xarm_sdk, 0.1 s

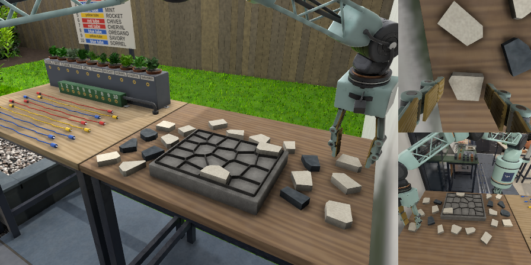R 813 -837 49, 20 -4 -98, 20 98 0, 79. Camera -16 -826 472, 76 48 -44, 53 -85 -2
arm.set_servo_cartesian([812.7, -836.9, 48.8, 179.9, 12.0, 168.4])
arm.set_gripper_position(379)

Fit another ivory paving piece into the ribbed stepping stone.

arm.set_servo_cartesian([812.9, -837.0, 38.6, 180.1, 11.9, 168.5])
